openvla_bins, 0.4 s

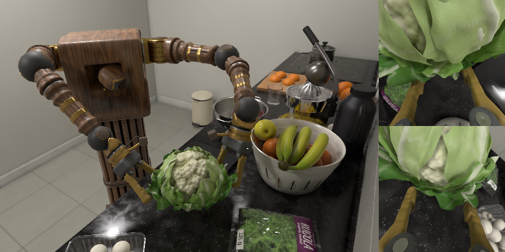R -103 179 746, 73 68 4, -25 31 -92, 100. L 111 150 774, -27 95 17, -49 -29 82, 80. Camera 621, -3 -87 -50

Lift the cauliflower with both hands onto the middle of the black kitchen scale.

127 126 132 128 128 128 255 128 125 132 128 128 128 203
